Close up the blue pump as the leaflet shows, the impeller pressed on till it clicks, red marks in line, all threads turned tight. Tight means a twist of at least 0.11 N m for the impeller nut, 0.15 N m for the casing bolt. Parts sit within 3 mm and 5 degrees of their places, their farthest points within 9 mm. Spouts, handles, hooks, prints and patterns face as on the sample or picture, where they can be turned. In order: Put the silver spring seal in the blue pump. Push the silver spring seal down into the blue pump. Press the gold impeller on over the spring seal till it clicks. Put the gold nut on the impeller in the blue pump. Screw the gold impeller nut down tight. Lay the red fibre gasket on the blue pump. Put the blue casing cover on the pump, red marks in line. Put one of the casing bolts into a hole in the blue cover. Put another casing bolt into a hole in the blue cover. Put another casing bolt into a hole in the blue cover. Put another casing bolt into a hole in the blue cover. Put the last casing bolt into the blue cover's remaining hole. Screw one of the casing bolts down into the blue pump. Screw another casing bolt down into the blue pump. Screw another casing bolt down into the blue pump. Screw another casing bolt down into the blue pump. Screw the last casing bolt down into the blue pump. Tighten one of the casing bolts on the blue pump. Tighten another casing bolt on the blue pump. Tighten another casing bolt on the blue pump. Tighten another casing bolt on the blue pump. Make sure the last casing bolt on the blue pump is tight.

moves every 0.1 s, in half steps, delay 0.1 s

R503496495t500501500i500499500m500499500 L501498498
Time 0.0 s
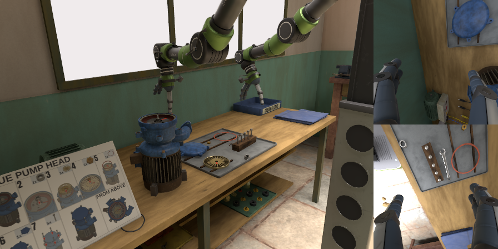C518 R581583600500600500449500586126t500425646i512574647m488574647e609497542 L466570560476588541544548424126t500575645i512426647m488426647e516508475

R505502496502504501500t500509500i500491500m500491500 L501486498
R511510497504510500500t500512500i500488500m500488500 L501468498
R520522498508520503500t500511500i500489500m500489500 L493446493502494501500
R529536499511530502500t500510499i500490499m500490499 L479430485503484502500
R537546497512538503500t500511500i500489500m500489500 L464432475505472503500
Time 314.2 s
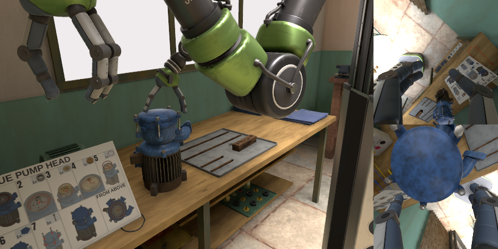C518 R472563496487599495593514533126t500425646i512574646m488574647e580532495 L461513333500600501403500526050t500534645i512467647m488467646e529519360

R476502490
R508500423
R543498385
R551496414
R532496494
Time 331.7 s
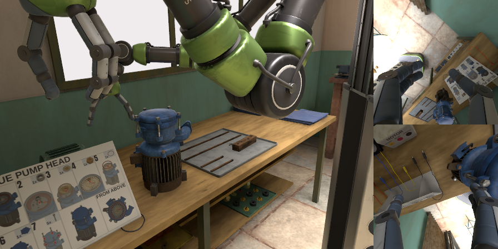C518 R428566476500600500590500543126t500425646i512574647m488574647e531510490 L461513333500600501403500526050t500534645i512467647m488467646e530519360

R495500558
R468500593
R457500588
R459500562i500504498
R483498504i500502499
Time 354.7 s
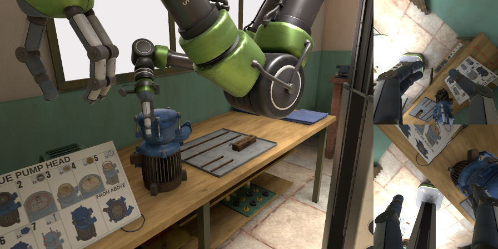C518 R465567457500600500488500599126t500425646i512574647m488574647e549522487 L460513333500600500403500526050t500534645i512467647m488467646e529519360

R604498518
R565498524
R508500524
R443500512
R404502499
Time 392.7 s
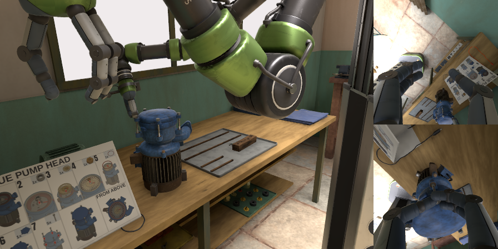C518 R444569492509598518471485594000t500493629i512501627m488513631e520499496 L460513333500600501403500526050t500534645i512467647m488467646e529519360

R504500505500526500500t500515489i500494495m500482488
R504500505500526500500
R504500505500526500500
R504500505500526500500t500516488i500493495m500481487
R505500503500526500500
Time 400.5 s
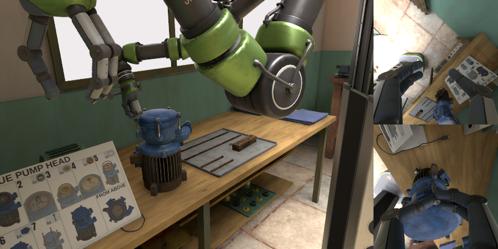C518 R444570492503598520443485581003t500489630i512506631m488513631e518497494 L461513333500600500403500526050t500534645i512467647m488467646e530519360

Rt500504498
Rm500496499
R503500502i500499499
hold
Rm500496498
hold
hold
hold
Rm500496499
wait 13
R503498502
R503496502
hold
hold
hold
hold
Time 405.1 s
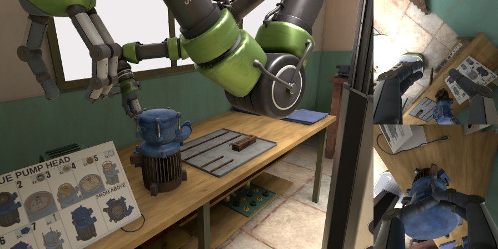C518 R444569492503598520443485581000t500492629i512502628m488512632e518497494 L460513333500600500403500526050t500534645i512467647m488467646e530519360

hold
Rt500507496i500498499m500490494
hold
Rt500508495i500497498m500489493
hold
hold
Rt500510494m500488492
hold
Ri500497498m500487491
hold
Rt500511493i500496498m500486491
hold
Rt500512492i500496497m500485490
hold
Rt500513492i500495497m500484490
hold
Rt500514491i500495497m500483489
hold
Rt500515490i500494496m500482488
hold
Rt500516489i500494495m500481487
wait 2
R503498502500508500500t500517488i500493495m500480486
R502498504500516500500
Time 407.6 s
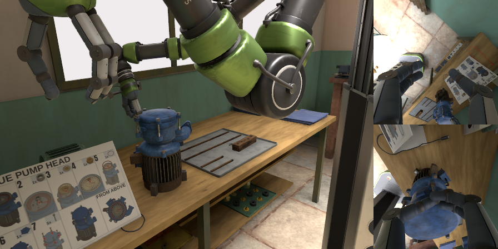C518 R444569492503598520444485581000t500492629i512499627m488512632e518497494 L460513333500600500403500526050t500534645i512467647m488467646e530519360

R502498504500524500500t500518487i500492494m500479485
R502498504500526500500
R502498504500526500500
R502498504499526502500
R502498504499526502500
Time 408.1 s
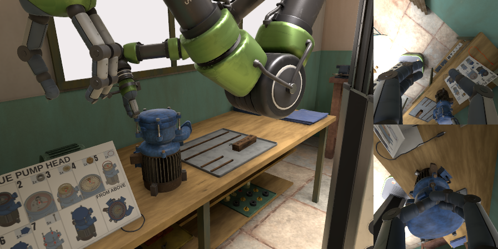C518 R444569492507598519458485590000t500492629i512498627m488512632e519497495 L460513333500600500403500526050t500534645i512467647m488467646e530519360

R504498505499526502500t500517489i500494495
R504498505500526500500t500513492i500496497m500482488
R504498505498526499500t500515490i500495496m500480486
R504498505500526500500t500517488i500493495m500479485
R502498504500526500500t500518487i500492494m500478484
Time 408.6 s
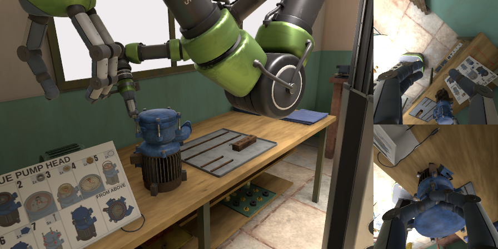C518 R444569492510598517476486596000t500492629i512499627m488512632e520499496 L460513333500600501403500526050t500534645i512467647m488467646e530519360

R502498504500526500500
R504498505500526500500
R504498505500526500500
R504498505500526500500
R504498505500526500500
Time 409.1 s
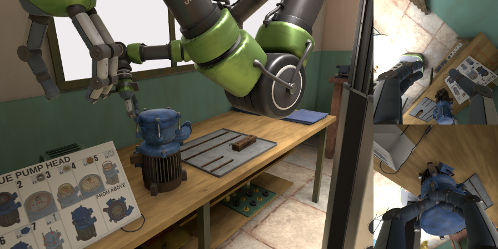C518 R444569492513598515494485599000t500492629i512498627m488512632e522501497 L460513333500600500403500526050t500534645i512467647m488467646e530519360

R504498505500526500500
R504498505500526500500
R504498505499526502500
R505498503499526502500
R505498503500526500500
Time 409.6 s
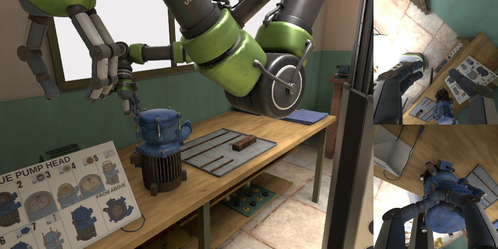C518 R444569493516598512513486598000t500492629i512498627m488512632e524503498 L460513333500600500403500526050t500534645i512467647m488467646e530519360

R505498503500526500500
R505498503500526500500
R505498503500526500500
R505498503500526500500
R505498503500526500500
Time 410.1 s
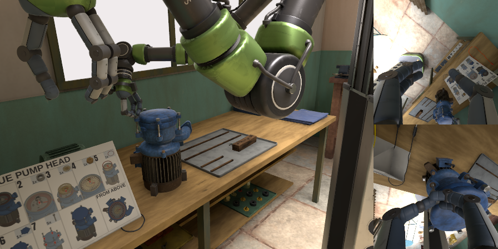C518 R444569493518598509531485594000t500492629i512498627m488512632e526505498 L460513333500600500403500526050t500534645i512467647m488467646e530519360

R505498503500526500500
Rt500518488m500478483
R505498503500510500500
hold
hold
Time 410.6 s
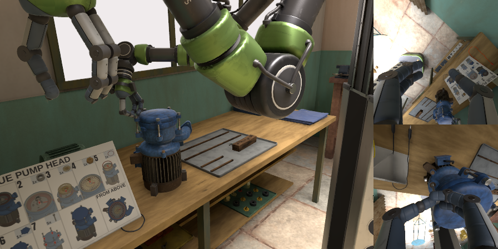C518 R444569493519598507541485590000t500492629i512498627m488512632e527506499 L460513333500600500403500526050t500534645i512467647m488467646e530519360

hold
R504498500500494500500t500509495i500496497m500487492
R504498500500490500500t500499500i500499500m500499500
R504498500500490500500t500498500i500501500m500501500
Rt500497500i500503500m500503500
Rt500496500i500504500m500505500
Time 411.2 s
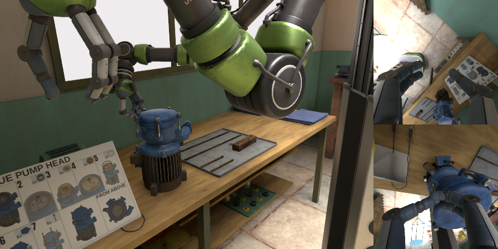C518 R444569493519598508538485591000t500491629i512499628m488512632e527506499 L460513333500600500403500526050t500534645i512467647m488467646e530519360

Rt500492500i500514501m500508499
Rt500492500i500515502m500504499
R502494501i500513502m500501499
R503490502t500498500i500507502
R503484502
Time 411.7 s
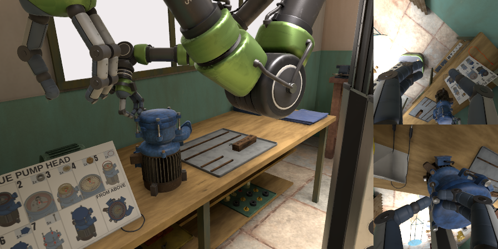C518 R444569493519598508537485592017t500482629i512514629m488518631e527506499 L460513333500600500403500526050t500534645i512467647m488467646e529519360

R503478502i500502501
R503476502
R503480502
hold
hold
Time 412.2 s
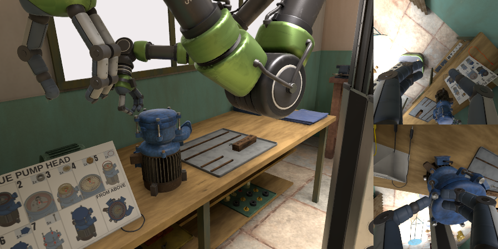C518 R444565493519598508537485592018t500482629i512517631m488518631e527506499 L460513333500600500403500526050t500534645i512467647m488467646e530519360

hold
R503498499500492500500
R503498499499484502500t500502499i500498499m500498499
R503498499499474502500t500500501i500499500m500499500
R503500499499464502500t500502499i500498499m500498499
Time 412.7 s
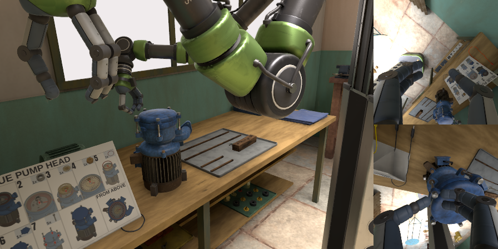C518 R444565493518598509531486594016t500483629i512516630m488517630e526506498 L460513333500600500403500526050t500534645i512467647m488467646e529519360

R503500499500458500500t500500501i500500501m500499500
R504500498500454500500
R504500498500452500500
R504498498500450500500
R504498500500450500500
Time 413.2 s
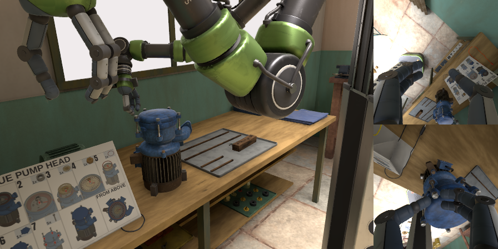C518 R444565493514598514499486599016t500483630i512516631m488516630e523502497 L460513333500600500403500526050t500534645i512467647m488467646e529519360

R506500499500450500500
R504498500500450500500
R504498498500452500500
R506500499500452500500
R504500498498454499500
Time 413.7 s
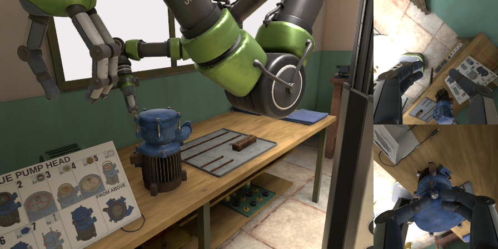C518 R444566492508598518465485593016t500483630i512516631m488516630e520499496 L460513333500600500403500526050t500534645i512467647m488467646e530519360

R506500499500458500500
R504498500500466500500
R506500501500474500500
R504498500500482500500
hold
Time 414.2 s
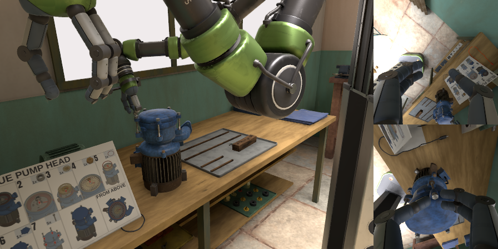C518 R444566492504598520444486582016t500483630i512516631m488516630e519497495 L460513333500600500403500526050t500534645i512467647m488467646e530519360

hold
hold
hold
R503508502
R503518502
R503524502
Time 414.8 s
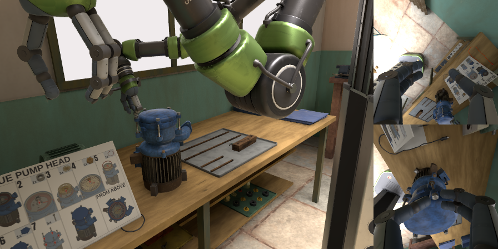C518 R444567492503598520443486581016t500483630i512516631m488516630e518497494 L460513333500600500403500526050t500534645i512467647m488467646e530519360

R503520502
R503512502
hold
hold
hold
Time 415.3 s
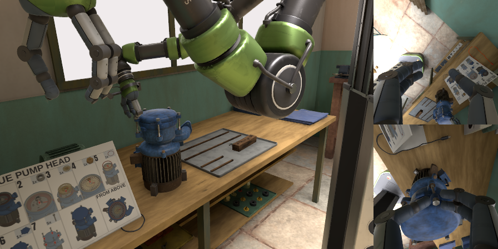C518 R444570492503598520443486581016t500483630i512516631m488516630e518496494 L460513333500600500403500526050t500534645i512467647m488467646e530519360

Rt500505499i500495499m500496500
Rm500495500
R506498501t500505500i500495500
Rt500505500i500495500m500495500
Rt500505500i500495500m500500501
Rt500499500i500495500m500500499
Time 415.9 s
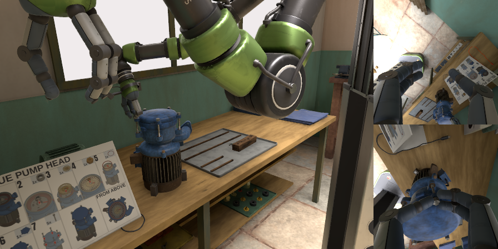C518 R444570492503598520443485581005t500489630i512509631m488512631e518496494 L460513333500600500403500526050t500534645i512467647m488467646e530519360

R504500500i500495500m500500499
Rt500504498i500499499m500495498
Rt500505498
hold
hold
R506500501
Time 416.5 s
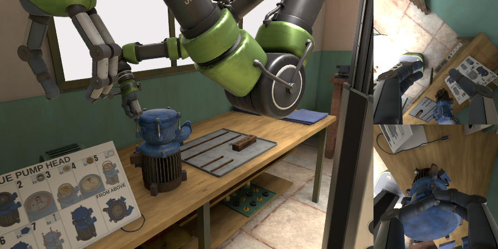C518 R444570492503598520443485581002t500490629i512506630m488512631e518496494 L460513333500600500403500526050t500534645i512467647m488467646e530519360

hold
hold
Rm500495498
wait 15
R506498501
R506496501
hold
hold
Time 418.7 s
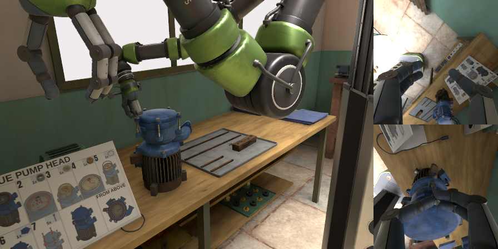C518 R444570492503598520442485580002t500490629i512506630m488513631e518497494 L460513333500600500403500526050t500534645i512467647m488467646e530519360

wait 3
Rt500501499m500494496
Rt500502499i500499499m500493496
Rt500503499
Ri500498499m500492496
Rt500504498
Rt500504498i500498499m500491495
Rt500505498
Rt500505497i500498499m500490494
Rt500505497i500498499m500489494
Rt500506497i500498499
Ri500498499m500488493
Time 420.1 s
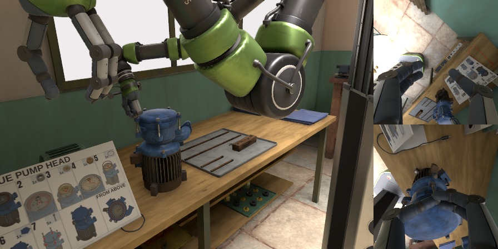C518 R444570492503598520443486581000t500492629i512502628m488513631e518497494 L460513333500600500403500526050t500534645i512467647m488467646e530519360

Rt500506497i500498499
hold
Rt500507496i500497499m500486492
hold
Rt500508495i500497498m500485491
hold
Rt500509495i500497498
Rt500510494i500496498m500484490
hold
hold
Rt500511493i500496497m500483489
hold
Rt500512493i500495497m500482488
hold
Rt500513492i500495496m500481487
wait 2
R503496502500508500500t500514491i500494496m500479486
R503496502500516500500
R502496504500524500500t500515490i500493495m500479485
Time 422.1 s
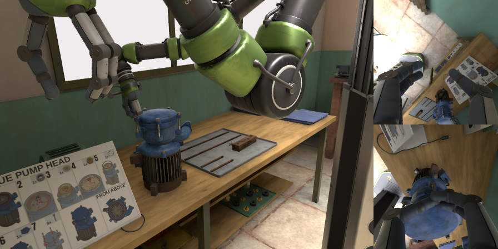C518 R444570492504598520444485582000t500493629i512500627m488513632e518497494 L460513333500600500403500526050t500534645i512467647m488467646e530519360

R502498504499526502500
R502498504499526502500t500516489i500493495m500478484
R503498502499526502500
R505498503500526500500
R505498503500528500500
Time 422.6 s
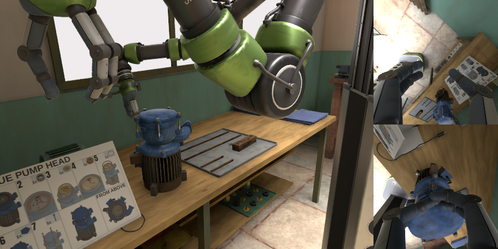C518 R444570492507598519460486590000t500493629i512499627m488513632e519498495 L460513333500600500403500526050t500534645i512467647m488467646e530519360

R505496503500528500500i500493494m500477483
R505496503500528500500
R505498503500526500500
R505498503500526500500
R505498503500520500500
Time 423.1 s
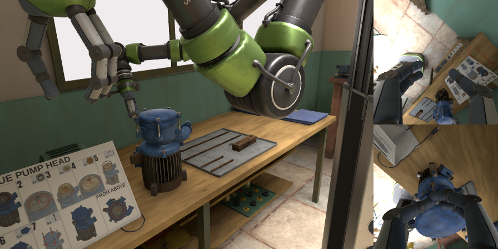C518 R444570492511598517477486596000t500493629i512499627m488513632e521500496 L460513333500600500403500526050t500534645i512467647m488467646e530519360

R505498503500516500500
R506498501500512500500
R506498501499510502500
R506498501499508502500
R506498501500508500500
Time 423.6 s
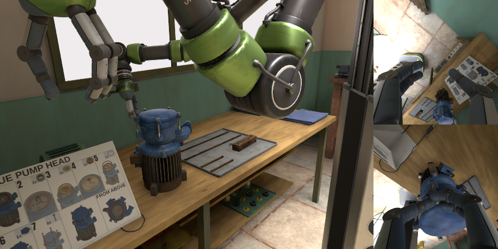C518 R444570492512598516487486598000t500493629i512499627m488513632e522501497 L460513333500600500403500526050t500534645i512467647m488467646e530519360

R506498501500510500500
R506498501500510500500
R506498501500510500500
R506496501500508500500t500516490m500476482
R506496501500508500500
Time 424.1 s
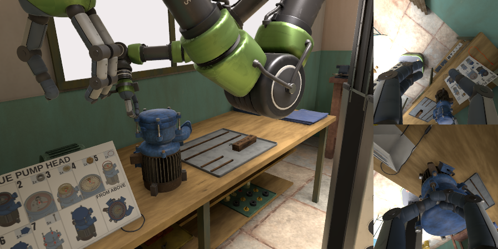C518 R444570492513598515494486599000t500493629i512499627m488513632e522501497 L460513333500600500403500526050t500534645i512467647m488467646e530519360

R506498501500508500500
R506498501500510500500
R506498501500510500500
R506498501500510500500
R506498501500510500500
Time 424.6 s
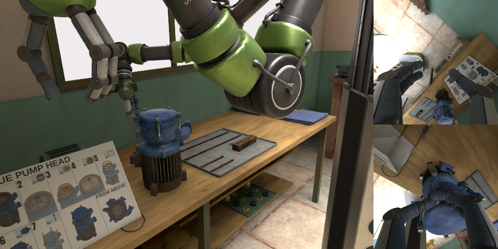C518 R444570492514598514500486599000t500493629i512499627m488513632e522502497 L460513333500600500403500526050t500534645i512467647m488467646e530519360

R506498501500508500500
R506498501500510500500
R506498501500514500500
R506498501500520500500
R506498501500524500500t500515490i500492494m500476480
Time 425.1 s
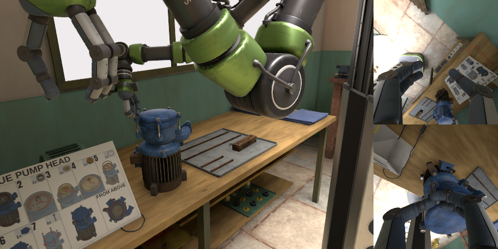C518 R444570492515598513507486599000t500493629i512499627m488513632e523503498 L460513333500600500403500526050t500534645i512467647m488467646e530519360

R506498501500526500500
R506498501500526500500
R506498501500526500500
R506496501502522501500
R506498501502516501500
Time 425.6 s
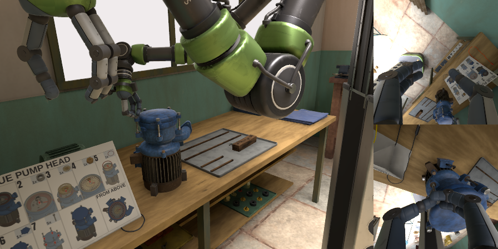C518 R444569493517598510524486596000t500493629i512499627m488513632e525505498 L460513333500600500403500526050t500534645i512467647m488467646e530519360

R506498501502512501500
R504498500500498500500
hold
hold
hold
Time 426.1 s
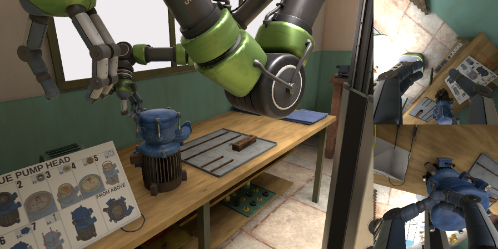C518 R444569493517598510527486595000t500493629i512499627m488513632e526505498 L460513333500600500403500526050t500534645i512467647m488467646e530519360

hold
R503498502500508500500
R503498502500516500500
hold
hold
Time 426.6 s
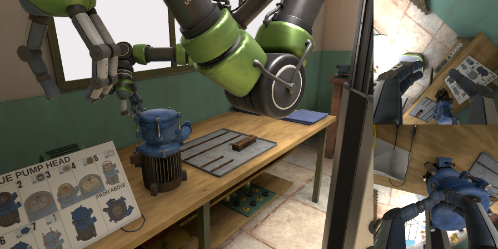C518 R444569493518598509532486594000t500493629i512499627m488513632e526505498 L460513333500600500403500526050t500534645i512467647m488467646e530519360

Rt500515491m500475479
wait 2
R504498500500496500500t500508496i500496497m500486491
R504498500500492500500t500500499i500499500m500499500
R504498500500492500500t500498500i500502500m500501500
Rt500497500i500503500m500503500
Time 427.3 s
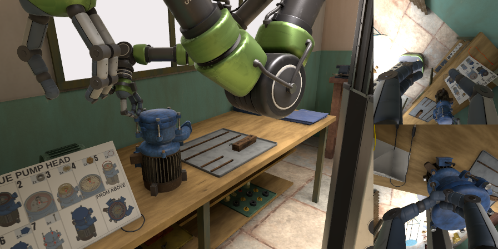C518 R444569493518598509530486594000t500492629i512499628m488513632e526505498 L460513333500600500403500526050t500534645i512467647m488467646e530519360

Rt500496500i500504499m500505500
Rt500491500i500513501m500509499
Ri500514502m500505499
R503494502m500500499
R503490502i500507502
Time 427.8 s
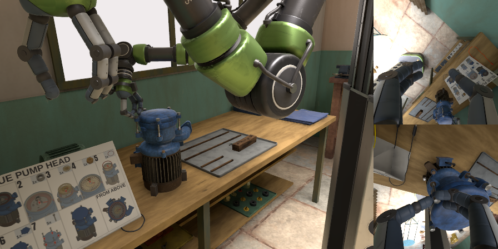C518 R444569493518598509529486595016t500483629i512512629m488520631e526505498 L460513333500600500403500526050t500534645i512467647m488467646e530519360

R503484502
R503480502m500498500
R503474502
hold
hold
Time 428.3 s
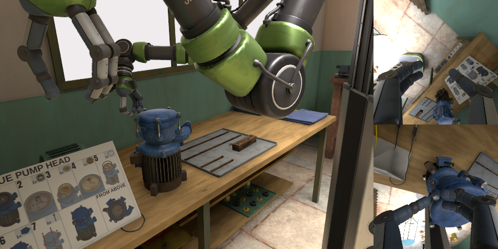C518 R444566493518598509529486595018t500482629i512516630m488517631e526505498 L460513333500600500403500526050t500534645i512467647m488467646e530519360

hold
R502496501
hold
hold
hold
R504482505
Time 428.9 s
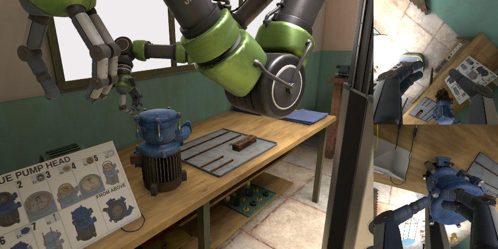C518 R444565493518598509529486595018t500482629i512516630m488517631e526505498 L460513333500600500403500526050t500534645i512467647m488467646e529519360

R506468513499498502500t500502499i500499500m500498499
R512468545496498502500t500500501i500500501m500499500
R519478580493496503500t500502499i500499499m500498499
R524490609491494504500t500500501i500500501m500500501
R524496616488492504500i500499500m500500501
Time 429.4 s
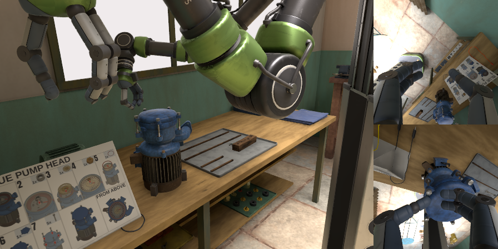C518 R445561500516598507527488595016t500483629i512516630m488516630e528506503 L460513333500600501403500526050t500534645i512467647m488467646e529519360

R524510602488494504500i500500501m500501500
R518520577
R513526548496498502500
R507526523
R503518507i500500499
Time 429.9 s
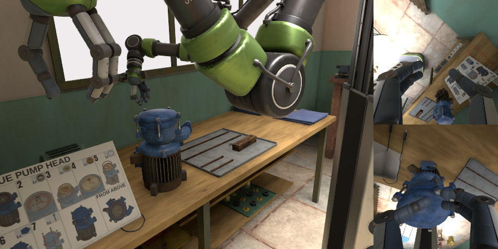C518 R449564518514599502524495597016t500483630i512516631m488516630e529506511 L460513334500600500403500526050t500534645i512467647m488467646e530519360

hold
hold
hold
R504508500
R504518500500498500500
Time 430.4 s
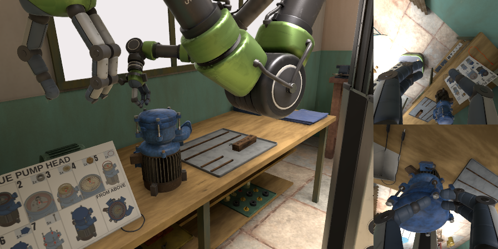C518 R449566518514599502524495597016t500483630i512516630m488516630e529506511 L460513333500600500403500526050t500534645i512467647m488467646e529519360

R503524499
R502520501
R502512501
hold
hold
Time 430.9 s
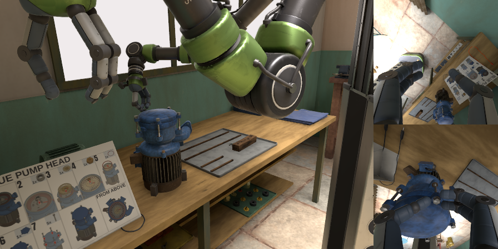C518 R449570518514599502523495597016t500483630i512516630m488516630e528506511 L460513333500600500403500526050t500534645i512467647m488467646e529519360

hold
Rt500505499i500496500m500496500
Rm500495500
Rt500505499i500496500
Rt500505500i500495500m500495500
Rm500499500
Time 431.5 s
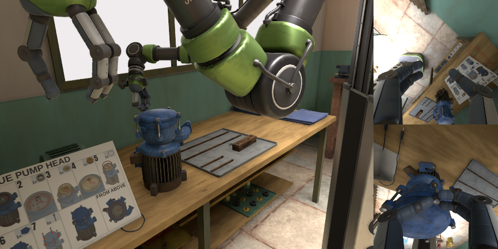C518 R449570518514599502523495597007t500488629i512511630m488512631e529506511 L460513333500600500403500526050t500534645i512467647m488467646e529519360

Rt500504501i500495501m500501500
Rt500499500i500495500
Ri500495500
Rt500504497i500499498m500496498
hold
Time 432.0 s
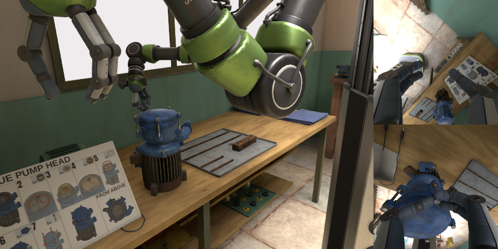C518 R449570518514599502523495597003t500489629i512505630m488513631e528506511 L460513333500600500403500526050t500534645i512467647m488467646e530519360

hold
Rt500502499
Rt500502499
hold
Rt500503499i500499500m500495498
hold
Rt500504498i500498499
R502500501m500494497
Rt500505497i500498499m500493497
hold
Rt500506496i500498499m500492496
Rt500507496
Ri500498499m500491496
Ri500498499
